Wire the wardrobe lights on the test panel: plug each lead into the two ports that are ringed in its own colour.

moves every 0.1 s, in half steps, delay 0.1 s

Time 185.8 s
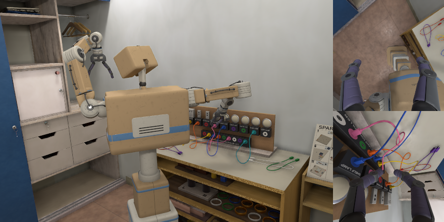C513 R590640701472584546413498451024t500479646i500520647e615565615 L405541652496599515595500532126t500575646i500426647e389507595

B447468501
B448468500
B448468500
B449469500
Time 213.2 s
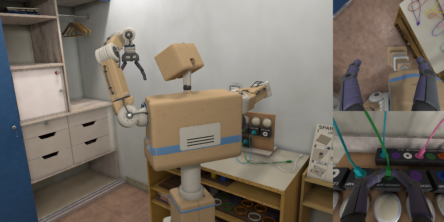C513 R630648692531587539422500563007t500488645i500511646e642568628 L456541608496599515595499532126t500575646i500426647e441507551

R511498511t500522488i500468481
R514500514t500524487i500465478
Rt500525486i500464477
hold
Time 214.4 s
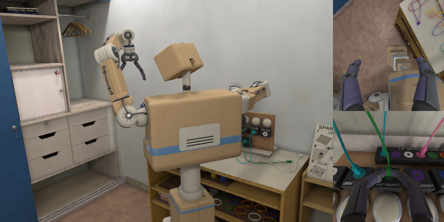C513 R631649693531587538422500563006t500489645i500511645e641568629 L456541608496599515595499532126t500575646i500426647e441508552

Rt500519490i500472484
R508500503t500507497i500490496
R504500499t500499500i500501500
R501500497t500497500i500503500
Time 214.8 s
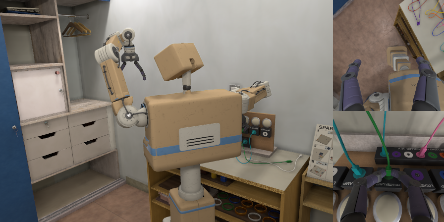C513 R631649693532587539422500563009t500487645i500512646e641568629 L456541608496599515595499532126t500575646i500426647e441508552

R500500496t500495500i500504500
R499498492t500493501i500506501
R495494487500498500500i500506501
R486476480500490506500i500504501
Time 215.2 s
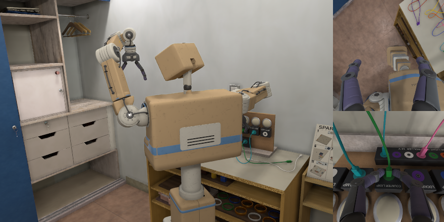C513 R631649692531587539422500563021t500481646i500518646e642568628 L457541609495599515595500532126t500575646i500426647e441507551

R479460468499478513500
R487454458498462516500
R502458450496448517500
R516472444494440513500
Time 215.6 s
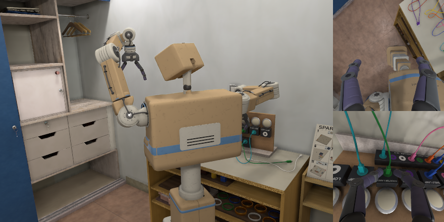C513 R629641684511590543409492541023t500480646i500519647e655569614 L456541608496599515595499532126t500575646i500426647e441507551

R529490443495440509500
R534498444498440505500
R535498441499438503500
R534498439503438501500
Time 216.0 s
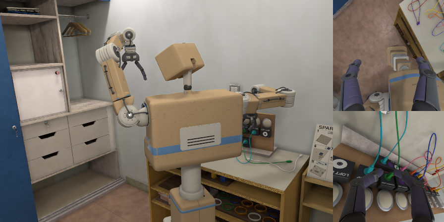C513 R635640672488591541401488498024t500480646i500519647e664576595 L456541608496599515595500532126t500575646i500426647e440508551

R534500439507436502500
R537500436509436501500e512512437
R537498436512436497500e509490442
R537500436514434497500e507474452
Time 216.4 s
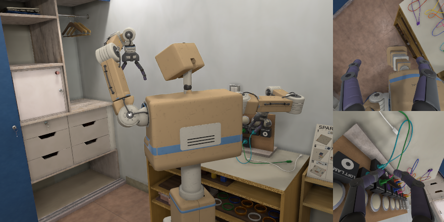C513 R643640659469588537413489452024t500480646i500519647e667579580 L456541608496599515595500532126t500575646i500426647e440507552

R536502438516432496500e505478468
R532514440516430496500e500482485
R522532448516434496500
R502562467509448496500
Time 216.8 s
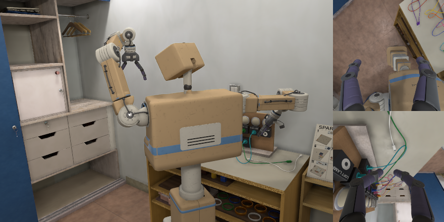C513 R649646646454585526450500413024t500480646i500519647e667574575 L456541608496599515595500532126t500575646i500426647e440507552

R480590488506464498500
R464602508503478501500
R459600516501486502500
R463578515500490500500
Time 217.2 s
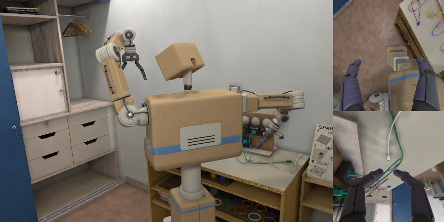C513 R643665647449584519464500407024t500480646i500519647e666576586 L456541609496599515595500532126t500575646i500426647e440507552

R474554510500494500500
R484530504
R490514502502500499500
R494506500502500499500
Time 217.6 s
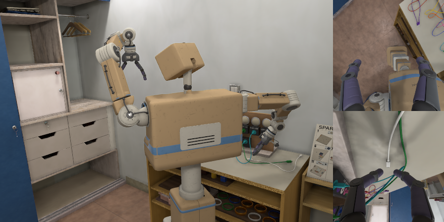C513 R639674649449584518467500406024t500480646i500519647e665577593 L456541608495599515595500532126t500575646i500426647e440507551

R496504500
hold
hold
hold
R484514502t500501500i500499500
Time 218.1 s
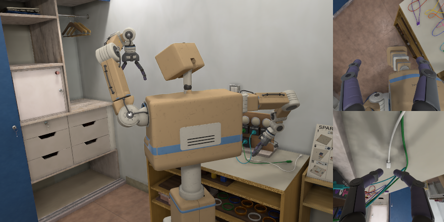C513 R639675649449584518467500406024t500480646i500519647e664577594 L456541608495599515595500532126t500575646i500426647e440507552

R469532508500498500500t500504499i500494498
R473536507t500501500i500499500
R486528503
R495520498
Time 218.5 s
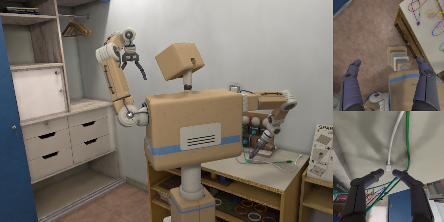C513 R634682651448584517468500405019t500482646i500517646e662579601 L456541609496599515595500532126t500575646i500426647e441507552

R497512497
hold
hold
Rt500504500i500495500
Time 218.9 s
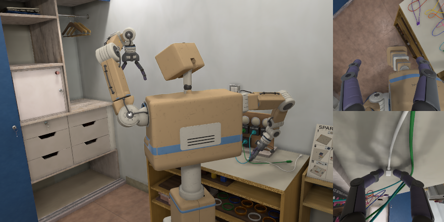C513 R634684651448584517468500405021t500481646i500518646e661579602 L456541608495599515595500532126t500575646i500426647e441507551

hold
Rt500505500
Rt500505500i500495500
Ri500495500
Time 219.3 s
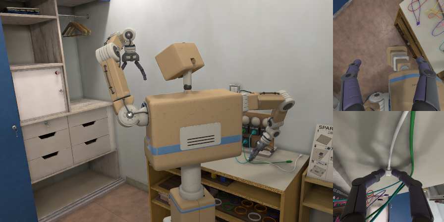C513 R634684651448584517468500405013t500485646i500514646e661579602 L456541608495599515595500532126t500575646i500426647e441507552

Rt500502500i500498500
Rt500510496i500486494
Rt500520490i500472484
Rt500527484i500463475
Rt500526485i500464476
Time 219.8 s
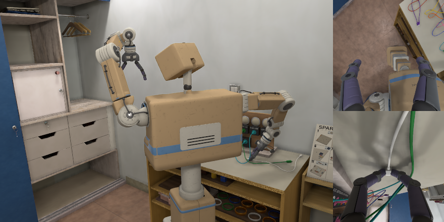C513 R634684651448584517468500405007t500487645i500511646e661579602 L456541608495599515595500532126t500575646i500426647e441507552

Rt500523487i500466479
Rt500517492i500474486
Rt500511496i500482492
R501494497
R510478494500502500500
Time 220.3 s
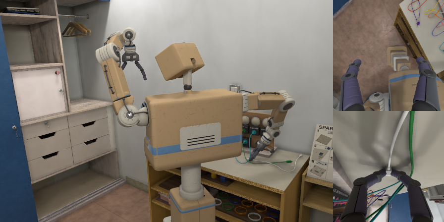C513 R634684651448584517468500405007t500487645i500511646e661579602 L456541608495599515595500532126t500575646i500426647e441507551

R523456489500504500500t500512495
R535430484501508497500e523482439
R538410483501510497500t500515493i500479489e522476431
R532390483499510498500t500518492i500475487
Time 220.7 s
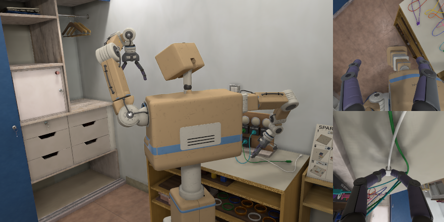C513 R640674649450584520464501407008t500487646i500511646e665576589 L456541608495599515595500532126t500575646i500426647e441507551

R522378489497512499500t500520490i500471484
R504386500491534504500t500522488i500468481
R492400512483558507500t500525486i500465478
R477424529481564507500t500525485i500463476
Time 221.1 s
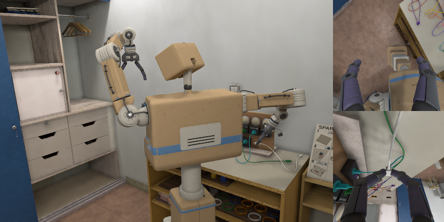C513 R643648649456585527441495419007t500488645i500511646e667572577 L456541608495599515595500532126t500575646i500426647e440507552

R466440544483564505500t500525486
R458462556484560502500
R453476562485560500500
R453488562487558499500
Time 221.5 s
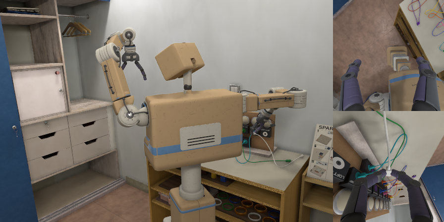C513 R636640660469589534412486455006t500488645i500511646e667572584 L456541609495599515595500532126t500575646i500426647e441507552

R452494562488560496500t500522488i500466479
R453496560493558494500t500521489i500467481
R453494560498560494500t500515493i500475487
R455494559502560495500t500511496i500482492
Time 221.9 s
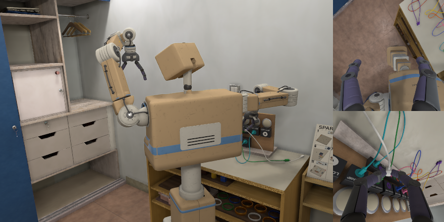C513 R628639673485592537401488492007t500488645i500511646e661573602 L456541609495599515595500532126t500575646i500426647e441507552

R455494559506560493500e447496599 Le503500503
R458498556507558491500t500512495e432490600
R457504554510558487500t500514494i500480491e418486602
R455526554512552487500t500516492i500477488e404482599
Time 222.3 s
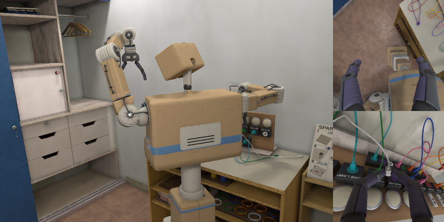C513 R619640686508590542406493534008t500487646i500511646e648571623 L456541608495599515595500532126t500575646i500426647e441507551

R456548556512540487500t500519490i500473485e398490586
R471580542508528488500t500521488i500470482e410512566
R490604517505516491500t500523487i500466479e438536540
R501598502503510492500t500525486i500463476
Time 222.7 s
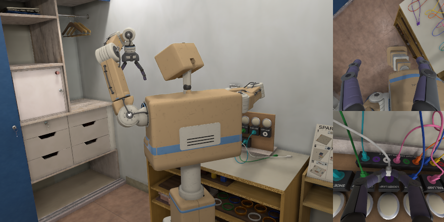C513 R612656697529585544418498558007t500488645i500511646e630573637 L456541609496599515595500532126t500575646i500426647e441507551

R503570497502508495500
R500542496
R499522496500502500500t500522488i500466479
R498510494t500517492i500473486
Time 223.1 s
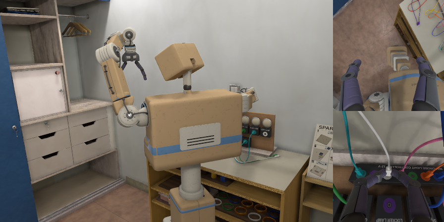C513 R612667697533584543421500561006t500488645i500511646e625579639 L456541608495599515595500532126t500575646i500426647e441507551

R499504496t500511496i500482492
hold
hold
R499498496
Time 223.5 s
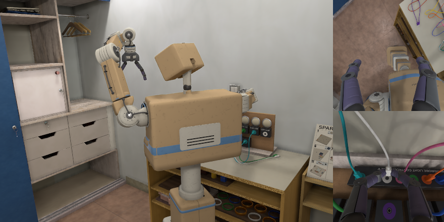C513 R612668697533584543421500561008t500487646i500511646e625579639 L456541608496599515595500532126t500575646i500426647e441507551

hold
hold
hold
R506496504
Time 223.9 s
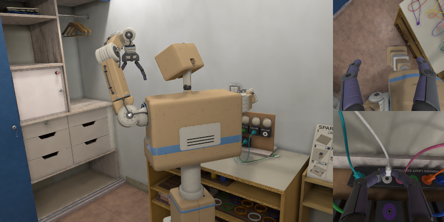C513 R612669697533584543421500561008t500487646i500511646e625580639 L456541608495599515595500532126t500575646i500426647e441507551

R513494512
R513496512
R510496509
R509496507
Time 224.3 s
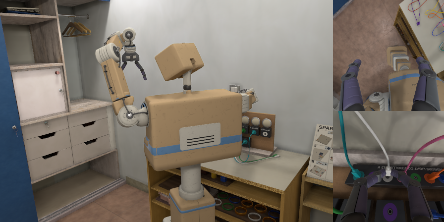C513 R615669700533584543421500561008t500487646i500511646e625580639 L456541608495599515595500532126t500575646i500426647e441507551

R507496508
R504496505
R504496505
R506496504
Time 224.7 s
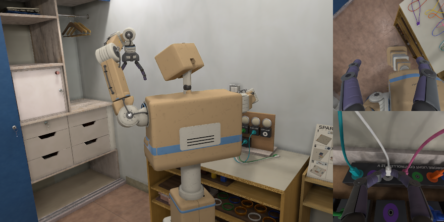C513 R616668701533584543421500561008t500487646i500511646e625580639 L456541608495599515595500532126t500575646i500426647e441507551

R506498504t500514494i500480491
R507498506t500516492i500477488
R507498508t500519490i500473485
R511498511t500521489i500470483
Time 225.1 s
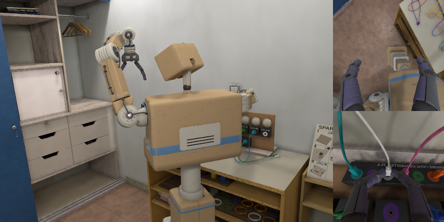C513 R617668702533585542421500561007t500488645i500511646e625580639 L456541608496599515595499532126t500575646i500426647e441507551

R512498515t500523487i500466479
R511498513t500525486i500463477
hold
hold
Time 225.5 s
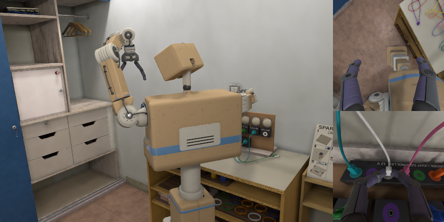C513 R618668703533585542421500561006t500488645i500511646e625580639 L456541608496599515595499532126t500575646i500426647e441507552

hold
R509500507
R512502508
hold
hold
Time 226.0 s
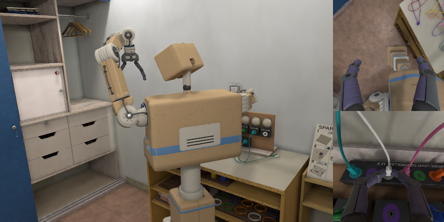C513 R618669703532585542420500561006t500489645i500511646e625580639 L456541608496599515595499532126t500575646i500426647e441507552

R510500509502502499500
hold
hold
R508500503t500519490i500471484
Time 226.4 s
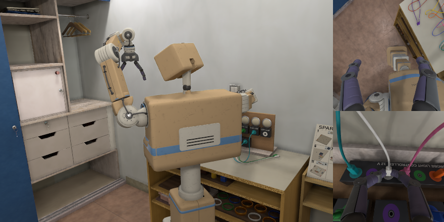C513 R618669703533585542421500561006t500488645i500511646e625580639 L456541608496599515595499532126t500575646i500426647e441508552

R504500499t500507497i500489496
R501500497t500499500i500501500
R500500496t500497500i500503500
R500500494t500496500i500505500
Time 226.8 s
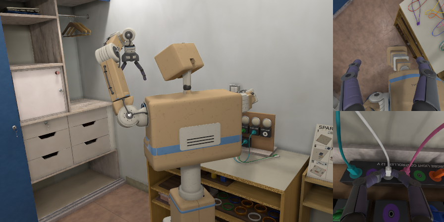C513 R618669703533584543421500561010t500486645i500513646e625580639 L456541609496599515595500532126t500575646i500426647e441507552

R496494491t500493500i500508500
R486472480i500508501
R477444468501498502500t500497501
R479412468501498504500i500502501
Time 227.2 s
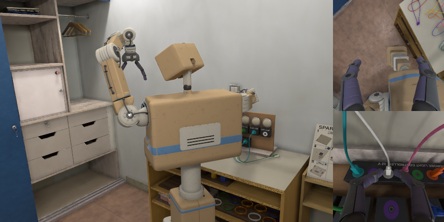C513 R615664700532584543421499561025t500480645i500521647e628577638 L456541609495599515595500532126t500575646i500426647e441507551

R486386475505496507500i500499500e531442481
R506374478514496518500e568440454
R525374477524494533500e610464413
R546376469530496538500e621488383
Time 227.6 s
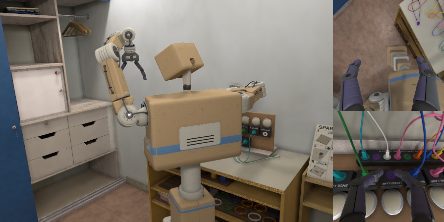C513 R616639695519583553420482557024t500480646i500520647e644567627 L456541609496599515595499532126t500575646i500426647e441507551

R559384459530500533500
R565386453531504529500
R569394451528508521500
R581410444521512515500
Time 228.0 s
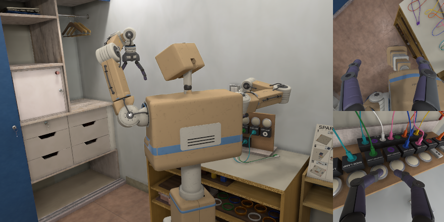C513 R631613685503570571429452551024t500480646i500520647e662572601 L456541608496599515595500532126t500575646i500426647e441507551

R594432434514516509500e531528399
R603462429506522504500e523508405
R609482427498526501500e514492411 Le503502503
R610492424494530500500e508480417
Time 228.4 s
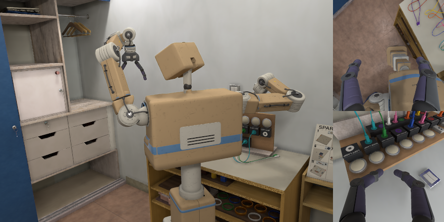C513 R654606671513569572440448561024t500480646i500520647e667576580 L456541608495599515595500532126t500575646i500426647e441507552

R610494424491532499500e502462419 Le501496504
R605506428488532496500e495444429
R600526432481532497500e491434445
R574562449476530499500e490434487
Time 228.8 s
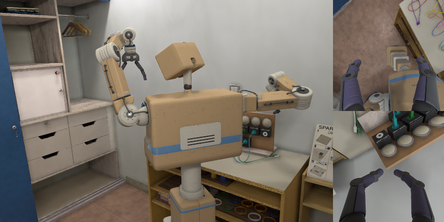C513 R674609657527574561453455576024t500480646i500520647e667565564 L456541608496599515595500532126t500575646i500426647e440507552

R548598468471528503500e497460531
R523622482469524504500
R509632490469524504500
R502630495473522502500
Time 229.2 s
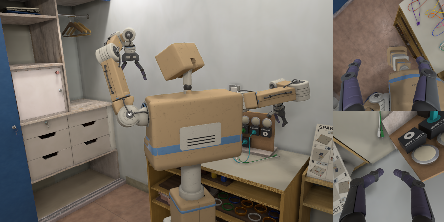C513 R682634653535586538470472591024t500480646i500520647e666562575 L456541609495599515595500532126t500575646i500426647e441507552

R500632494471520498500
R497628497470516490500
R493622503473510485500
R487598510480504487500
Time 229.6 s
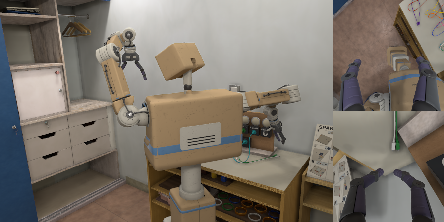C513 R682663652543589514481494598024t500480646i500520647e663573598 L456541608495599515595500532126t500575646i500426647e440507552

R483568516490500491500
R485540512496498495500
R492520507
R497510503
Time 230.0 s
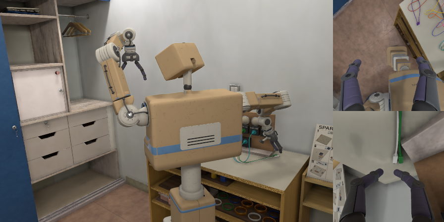C513 R680674655546588509480500598024t500480646i500520647e659580606 L456541608496599515595500532126t500575646i500426647e440507551

R498504501500500500500
R497500499
hold
R499496498
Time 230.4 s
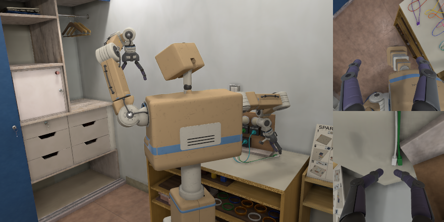C513 R680675656546588509480500598024t500480646i500520647e658581607 L456541608495599515595500532126t500575646i500426647e440507551

hold
R499498498
R500512500
R500528500500498500500
R498526501
R499518498
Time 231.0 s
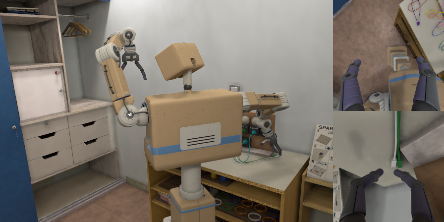C513 R680679656546588509480500598024t500480646i500520647e657583609 L456541608496599515595500532126t500575646i500426647e440507552

R499510498
R499506496
R501502480
R504502466i500501501
